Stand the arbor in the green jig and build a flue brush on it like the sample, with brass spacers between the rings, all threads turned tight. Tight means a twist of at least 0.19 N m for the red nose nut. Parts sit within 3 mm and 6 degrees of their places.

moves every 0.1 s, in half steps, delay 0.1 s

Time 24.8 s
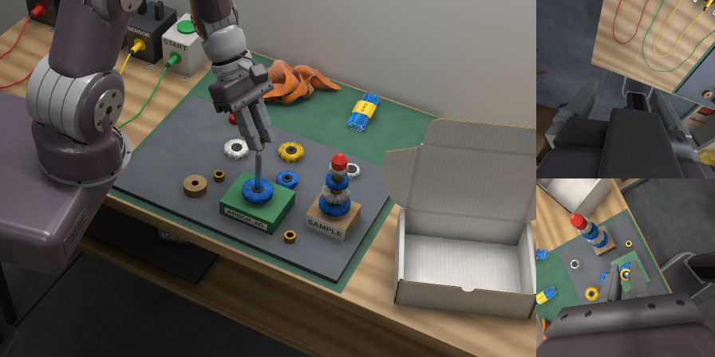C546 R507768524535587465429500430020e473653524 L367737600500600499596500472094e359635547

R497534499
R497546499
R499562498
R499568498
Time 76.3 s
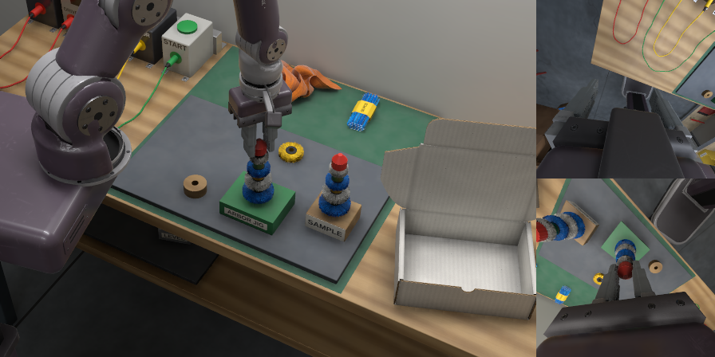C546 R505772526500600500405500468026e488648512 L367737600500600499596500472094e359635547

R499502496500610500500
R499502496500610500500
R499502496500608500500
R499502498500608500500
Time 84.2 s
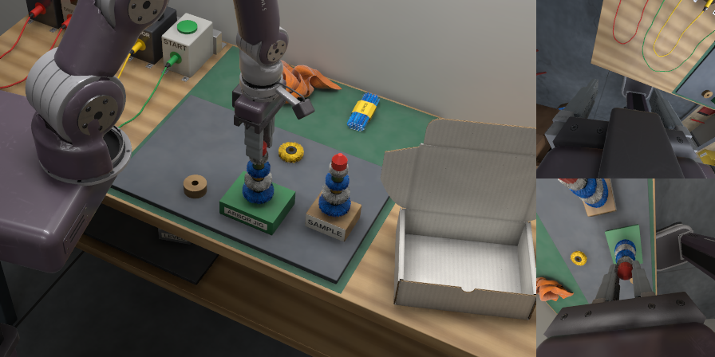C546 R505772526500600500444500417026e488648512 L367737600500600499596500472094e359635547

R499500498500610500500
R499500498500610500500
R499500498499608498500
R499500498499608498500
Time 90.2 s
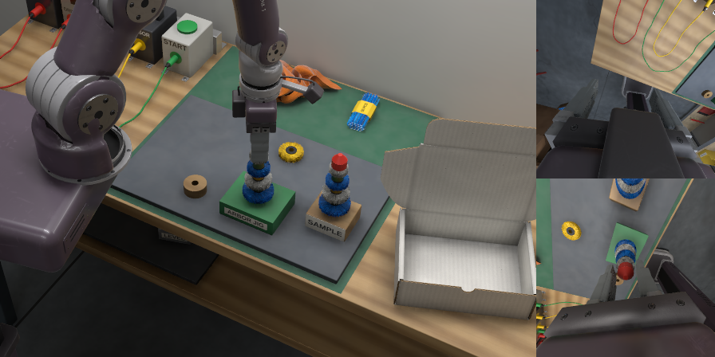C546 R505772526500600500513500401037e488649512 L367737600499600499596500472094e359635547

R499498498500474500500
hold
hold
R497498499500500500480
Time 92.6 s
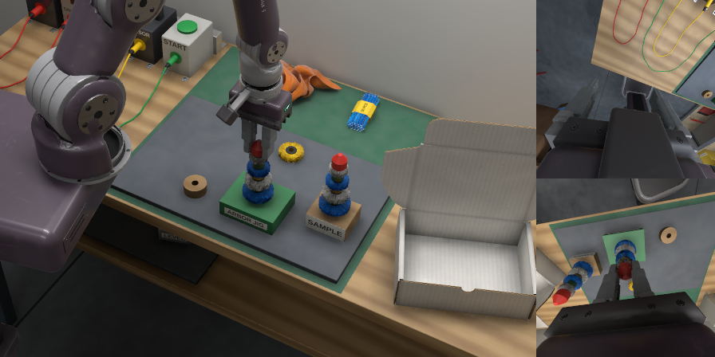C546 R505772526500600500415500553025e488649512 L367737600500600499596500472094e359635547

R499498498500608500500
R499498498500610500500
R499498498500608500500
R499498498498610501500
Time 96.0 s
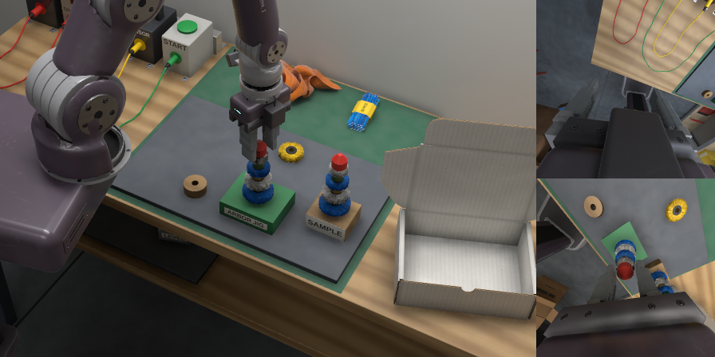C546 R506773526500600500568500573037e488649512 L367737600500600499596500472094e359635547

R497498499500390500500
R499498496500390500500
R499498496500392500500
R499498498500390500500
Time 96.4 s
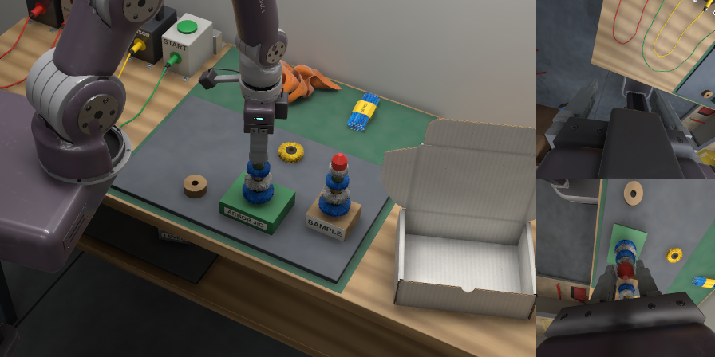C546 R506773526500600500494500600037e488649512 L367737600500600499596500472094e359635547

R499498498500390500500
R499498498500392500500
R497498499500390500500
R497498499500392500500
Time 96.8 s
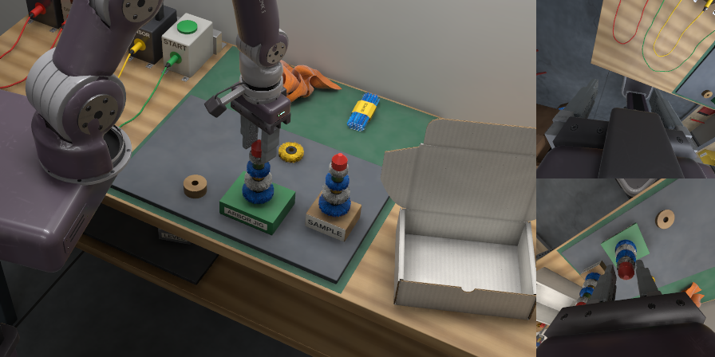C546 R506773526500600500424500564037e488649511 L367737600500600499596500472094e359635547

R499498498500392500500
R499498498500390500500
R497498499500390500500
R497498499500390500500
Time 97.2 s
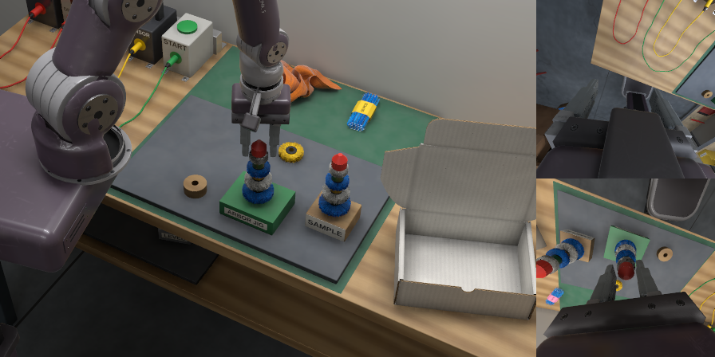C546 R506772526500600500401500489037e488649511 L367737600500600499596500472094e359635547

R499498498500392500500
R499498498500392500500
R499498498502390499500
R499498498502392499500
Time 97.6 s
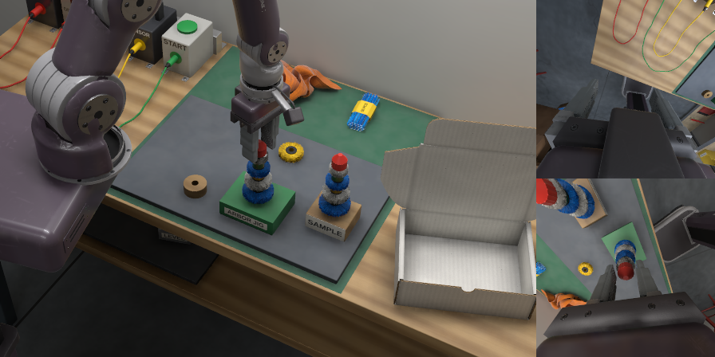C546 R505772526500600500440500420037e487650511 L367737600500600499596500472094e359635547

R499498498500392500500
R497498499500392500500
R497500499500408500500
R499498498502432499500
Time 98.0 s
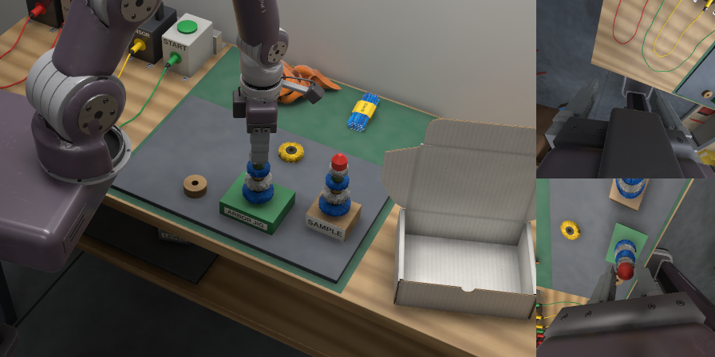C546 R505772526500600500514500401037e487650511 L367737600500600499596500472094e359635547

R499498498502462499500
R499498498500486500500
hold
hold
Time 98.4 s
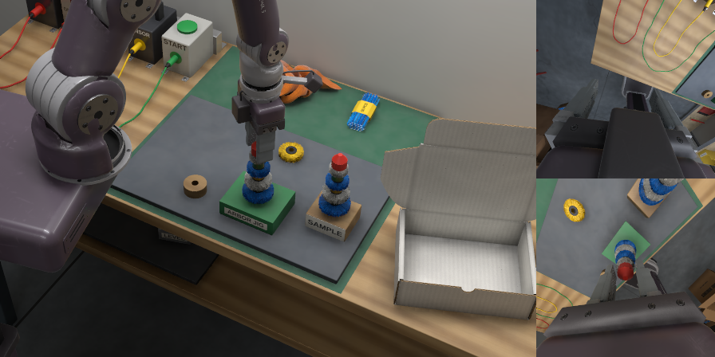C546 R506772526500600500538500407037e487650511 L367737600500600499596500472094e359635547

hold
hold
R497498497
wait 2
R497498499500500500480
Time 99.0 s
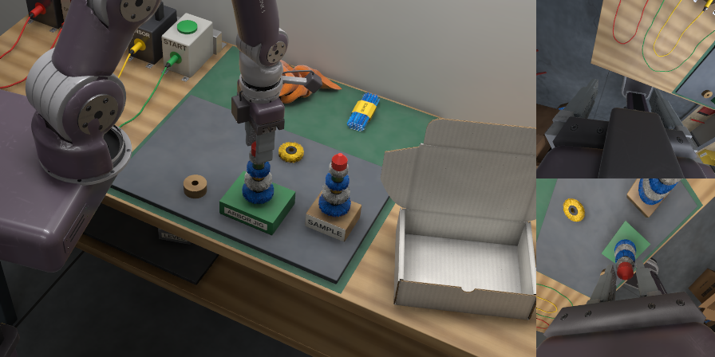C546 R505772526500600500537500407037e487650511 L367737600500600499596500472094e359635547

hold
hold
hold
hold
R499498498500518500500
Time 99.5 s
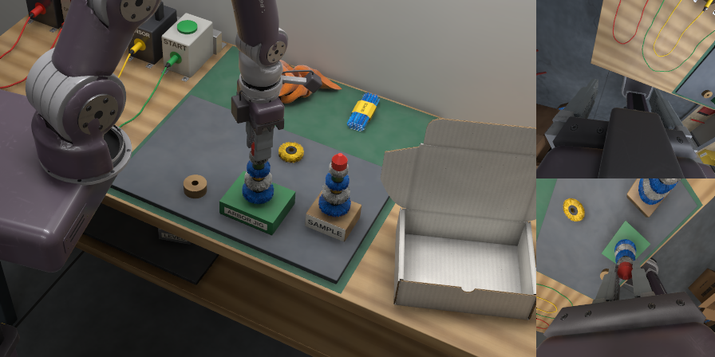C546 R505772526500600500537500407025e487649511 L367737600500600499596500472094e359635547

R499498498500542500500
R497498499500570500500
R497498499500594500500
R499498498500606500500
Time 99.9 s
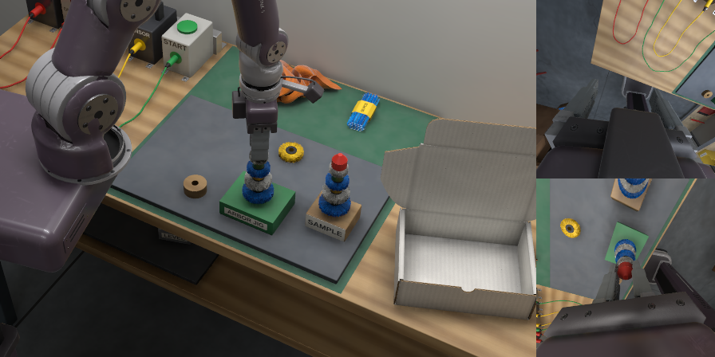C546 R505772526500600500499500400025e487650511 L367737600499600499596500472094e359635547

R499498498500608500500
R499498498499610498500
R499498496499610498500
R497498497500608500500
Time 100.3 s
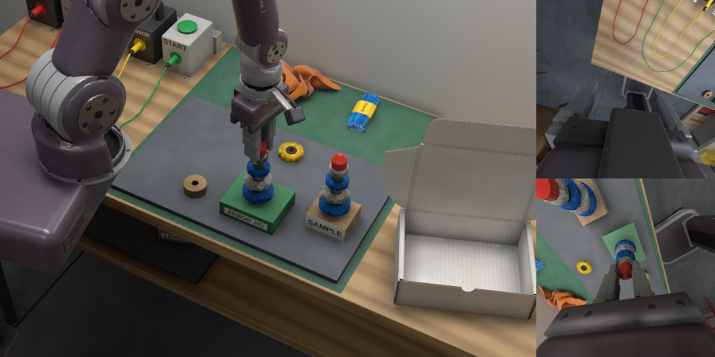C546 R505773526500600500427500431025e487650511 L367737600500600499596500472094e359635547

R497498497500608500500
R499498498500608500500
R499498498500610500500
R499498498500610500500
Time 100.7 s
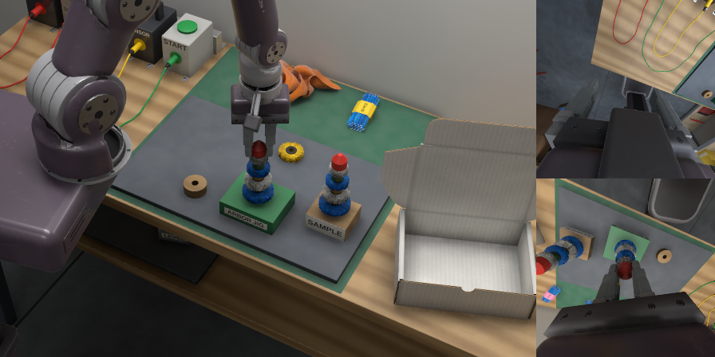C546 R505773526500600500400500505025e487649511 L367737600499600499596500472094e359635547

R497498497500608500500
R497498497500608500500
R499498498500608500500
R499498498500610500500
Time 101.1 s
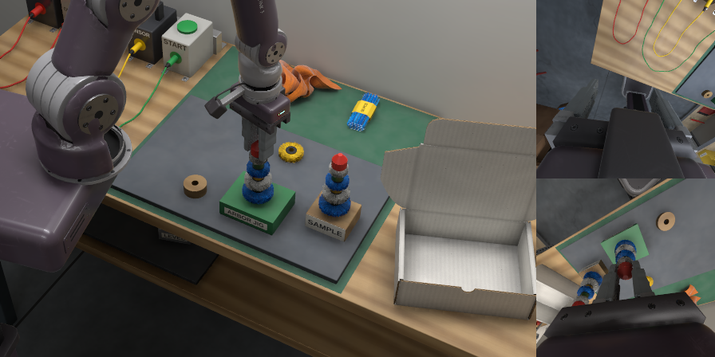C546 R505773526500600500435500576025e487650511 L367737600499600499596500472094e359635547

R499498498500610500500
R497498497500610500500
R497498497500608500500
R497498499500610500500
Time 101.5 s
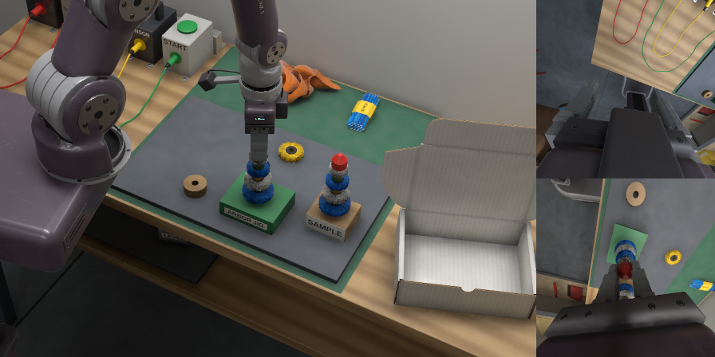C546 R505773526500600500510500599025e487650511 L367737600499600499596500472094e359635547

R497498499498610501500
R499498498500610500500
R499500496500610500500
R499500498500610500500
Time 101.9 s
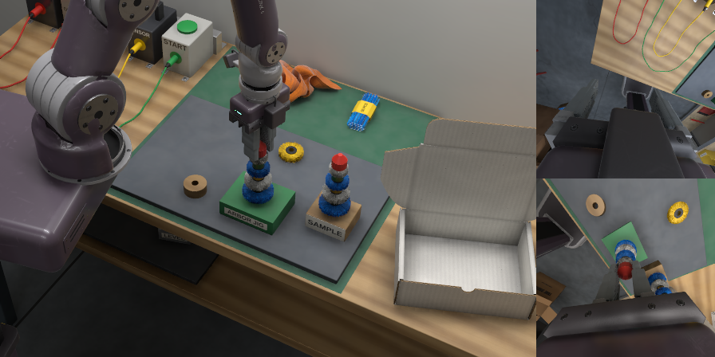C546 R505773526500600500579500562025e487650511 L367737600500600499596500472094e359635547

R497500499500612500500
R497500499500610500500
R497500499500608500500
R499498498500592500500
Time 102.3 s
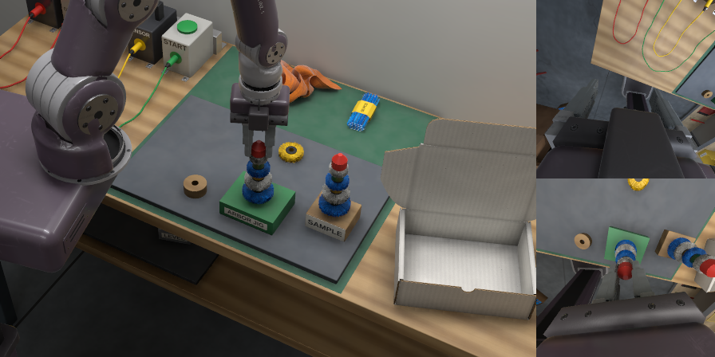C546 R505773526500600500599500485025e487650511 L367737600500600499596500472094e359635547

R499498498500568500500
R497498499500538500500
hold
R499498498500502500500
